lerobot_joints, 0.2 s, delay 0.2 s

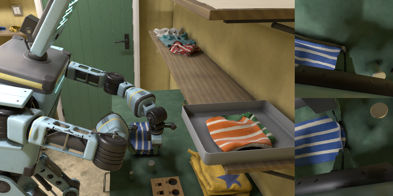R joints 97 20 -106 113 -140 80 108, 443 -34 832, 47 3 -88, -5 -100 -6, 3. L joints 95 -5 -91 50 -104 82 54, 552 -38 826, -1 4 -100, -6 -100 -4, 3. Torso joints 450. Base. Camera 412 -931 1600, 10 88 -47, 99 -11 0
{"right_j1.pos": 96.9, "right_j2.pos": 19.8, "right_j3.pos": -106.4, "right_j4.pos": 113.4, "right_j5.pos": -140.0, "right_j6.pos": 80.2, "right_j7.pos": 107.7, "right_grip.pos": 3, "left_j1.pos": 95.1, "left_j2.pos": -5.4, "left_j3.pos": -91.5, "left_j4.pos": 50.2, "left_j5.pos": -103.5, "left_j6.pos": 81.9, "left_j7.pos": 53.8, "left_grip.pos": 2, "t1.pos": 450.3, "forward.pos": 0.0, "left.pos": 0.0, "turn_left.pos": 0.0}

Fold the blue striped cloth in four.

{"right_j1.pos": 100.9, "right_j2.pos": 14.6, "right_j3.pos": -104.3, "right_j4.pos": 112.1, "right_j5.pos": -132.7, "right_j6.pos": 88.3, "right_j7.pos": 105.5, "right_grip.pos": 2, "left_j1.pos": 96.8, "left_j2.pos": 1.6, "left_j3.pos": -87.8, "left_j4.pos": 59.8, "left_j5.pos": -100.9, "left_j6.pos": 81.8, "left_j7.pos": 54.9, "left_grip.pos": 2, "t1.pos": 450.7, "forward.pos": 0.0, "left.pos": 0.0, "turn_left.pos": 0.0}
